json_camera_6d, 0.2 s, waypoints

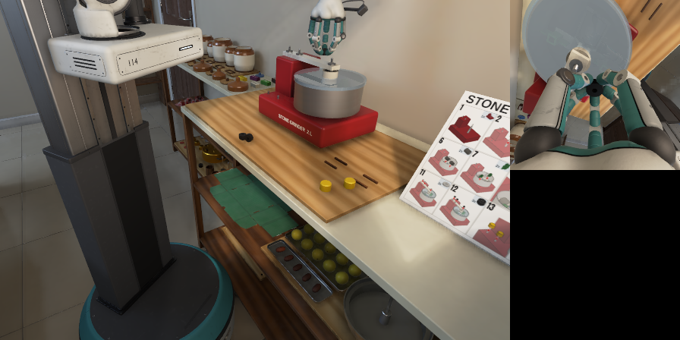R 220 -380 1018, -1 85 52, -99 7 -13, 22, tips 0 -19 146, 17 -6 146, 11 15 146, -11 15 146, -18 -7 146. Base. Camera 1347, 0 -85 -53
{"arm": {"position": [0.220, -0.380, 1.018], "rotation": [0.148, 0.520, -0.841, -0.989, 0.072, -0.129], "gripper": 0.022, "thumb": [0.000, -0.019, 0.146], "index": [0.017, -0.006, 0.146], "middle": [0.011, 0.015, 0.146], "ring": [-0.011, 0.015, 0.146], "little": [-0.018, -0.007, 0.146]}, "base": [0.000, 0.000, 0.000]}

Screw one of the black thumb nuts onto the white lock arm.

{"arm": {"position": [0.244, -0.387, 1.034], "rotation": [0.191, 0.523, -0.831, -0.982, 0.096, -0.165], "gripper": 0.007, "thumb": [0.000, -0.003, 0.137], "index": [-0.003, 0.001, 0.134], "middle": [-0.002, -0.001, 0.134], "ring": [0.003, -0.003, 0.132], "little": [0.003, -0.002, 0.134]}, "base": [0.000, 0.000, 0.000]}
